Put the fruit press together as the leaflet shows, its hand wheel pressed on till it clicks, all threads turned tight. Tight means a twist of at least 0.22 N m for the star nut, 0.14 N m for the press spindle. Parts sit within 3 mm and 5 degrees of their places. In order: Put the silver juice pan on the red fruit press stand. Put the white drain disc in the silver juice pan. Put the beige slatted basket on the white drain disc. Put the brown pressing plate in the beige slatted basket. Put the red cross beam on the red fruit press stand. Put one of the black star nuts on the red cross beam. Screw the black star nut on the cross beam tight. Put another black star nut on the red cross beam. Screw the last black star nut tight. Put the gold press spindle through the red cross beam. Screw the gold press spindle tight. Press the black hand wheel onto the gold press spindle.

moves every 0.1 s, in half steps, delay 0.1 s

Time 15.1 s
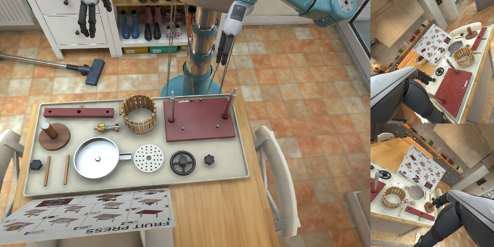C560 R445637417500600500468500405096t515488623i521606624m504606625e419623495 L540649408500600500532500595096t515512623i521394624m504394625e618623428

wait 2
R500498500 L500498500
Re498506494 Le497508495
Re498512489 Le494514492
Re498516487 Le492518488
Re497516485 Le491518487
Re498518482 Le490520485
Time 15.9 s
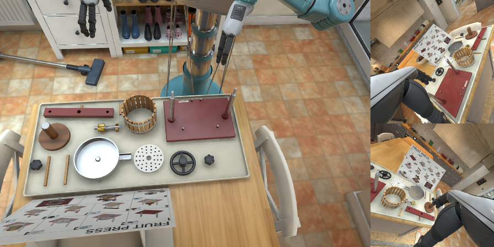C560 R445636417500600500468500405096t515488623i521606624m504606625e419625493 L540649408500600500532500595096t515512623i521394624m504394625e617626426

Re498520479 Le486522483
R500498500e497522478 Le485526481
Re498524475 Le481526479
Re498524475 Le481526479
Re498522475 L500498500e483522478
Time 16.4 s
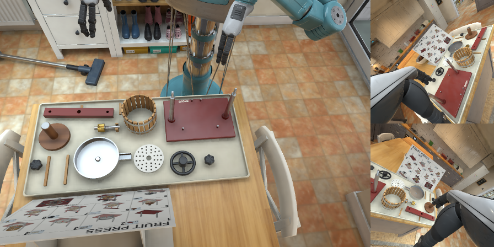C560 R445636417500600500468500405096t515488623i521606624m504606625e418630488 L540649408500600500532500595096t515512623i521394624m504394625e614632422

Re498520475 Le489506473
Re499520474 Le496490469
Re499520474 Le501484470
Re496516476 Le501486473
R500500500e489508481 L500500500e499490477
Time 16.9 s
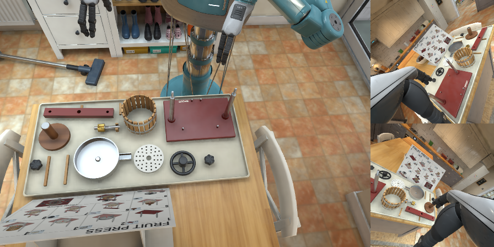C560 R445636417500600500468500405096t515488623i521606624m504606625e418636482 L540648408500600500532500595096t515512623i521394624m504394625e611633415

Re485502486 Le497494478
Re483498490 L500502500e498496482
Re486498493 Le498496487
R500502500e489498495 Le498496489
Re492500498
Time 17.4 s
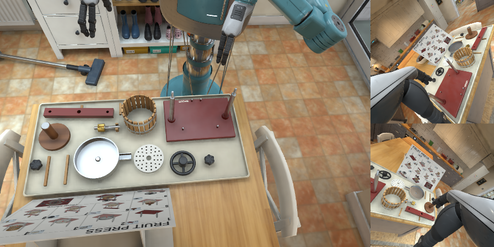C560 R445636416500600500468500405096t515488623i521606624m504606625e415637478 L540649408500600500532500595096t515512623i521394624m504394625e611631410

L500502500
hold
hold
hold
hold
B501497503
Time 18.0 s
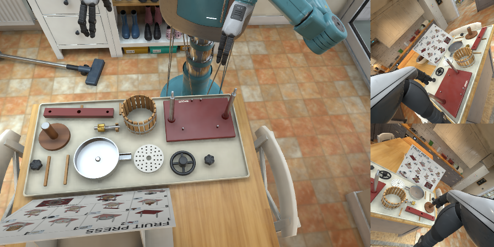C560 R445636417500600500468500405096t515488623i521606624m504606625e414636478 L540649409500600500532500595096t515512623i521394624m504394625e611631409

L500500500 B506489512
B512478525
B519467538
B525458548
B529451556
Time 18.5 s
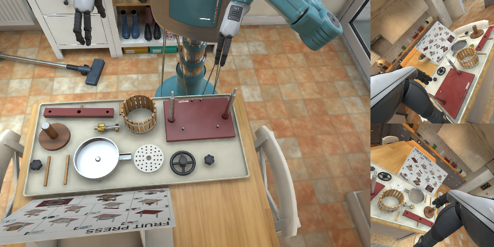C560 R442636407500600500476500403096t515488623i521606624m504606625e407637467 L537649407500600500524500597096t515512623i521394624m504394625e608631412

B531447561
B532446563
B532448561
B529452557
B525458550
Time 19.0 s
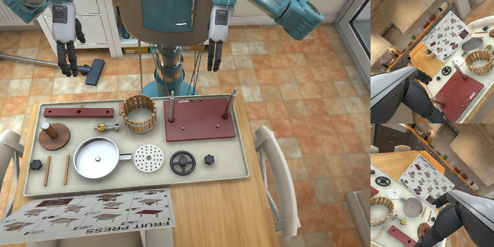C560 R435637379500600500499500400096t515488623i521606624m504606625e388637431 L528649401500600500501500600096t515512623i521394624m504394625e597631422

B520466540
B514475528
B507487515
hold
hold
